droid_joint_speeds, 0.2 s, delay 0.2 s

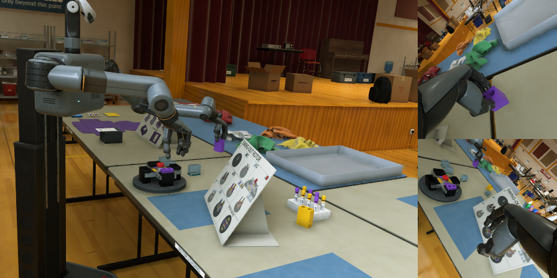R joints 70 74 -68 94 118 -57 -43, 610 -226 1061, 0 0 -100, 35 94 0, 45, tips 17 16 123, 26 78 124, 6 78 124, -13 40 66. L joints 12 51 -3 77 18 -73 65, 549 632 929, 0 0 -100, -43 -90 0, 22, tips 16 -27 123, 25 -66 125, 6 -66 124, -13 -41 58. Torso joints 731. Base. Camera 1076 -1466 1425, -26 94 -23, 95 29 8

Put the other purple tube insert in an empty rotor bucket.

[0.00, 0.00, 0.00, 0.00, 0.00, 0.00, 0.00, 0.53, 0.000, 0.000, 0.000, 0.000, 0.000, 0.000, 0.000, 0.000, 0.000, 0.000, 0.000, 0.000, 0.00, 0.00, 0.00, -0.01, 0.00, 0.00, 0.00, 0.92, 0.000, 0.000, 0.000, 0.000, 0.000, 0.000, 0.000, 0.000, 0.000, 0.000, 0.000, 0.000, 0.000, 0.000, 0.000, 0.00]
